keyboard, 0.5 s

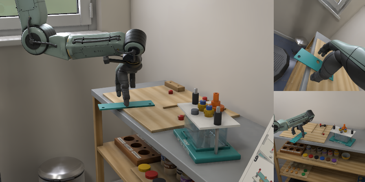R -53 427 1395, -1 100 3, -20 -3 98, 88, tips 20 1 149, 30 108 150, 8 108 150, -13 49 79. Camera 477, 0 28 96, 100 1 0

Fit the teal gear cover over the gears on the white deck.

> a43 r9 w5 k1 e4 l1 x17 thumb 0 6 0 index 0 -4 0 middle 0 -4 0
